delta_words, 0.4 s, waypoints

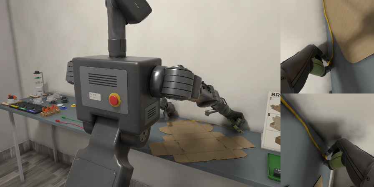R 590 525 1122, 43 79 -43, 72 -2 69, 0, tips 15 35 124, 16 57 126, 7 44 69, -10 40 61, -21 39 56. L 187 527 1382, -22 68 70, -95 2 -32, 1, tips 15 -36 124, 16 -58 125, 7 -44 69, -10 -40 62, -21 -40 56. Base. Camera 1339, 0 26 97, 100 0 0

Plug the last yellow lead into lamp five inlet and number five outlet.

R left 3 up 10 away 3 tipaway 1 ccw 1 tipleft 1 close 1t502516495i503482493m500500495r500500497l500501497 L right 1 up 10 near 1 tipnear 1 ccw 1 tipright 1 close 1t501490497i502509497m500500496r500499497l500499497 B500500500
